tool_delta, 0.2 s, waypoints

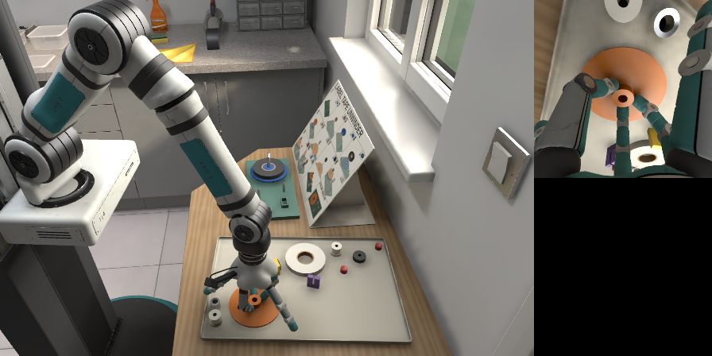R -44 797 582, 0 100 0, 44 0 90, 27, tips 0 -23 147, 109 -35 133, 13 17 147, -12 16 147, -113 -36 129. Base. Camera 820, -1 60 80, 100 2 0

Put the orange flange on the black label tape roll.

R500500501500500500483t500519490i500499500m489486491r509489492l506502505 B500500500
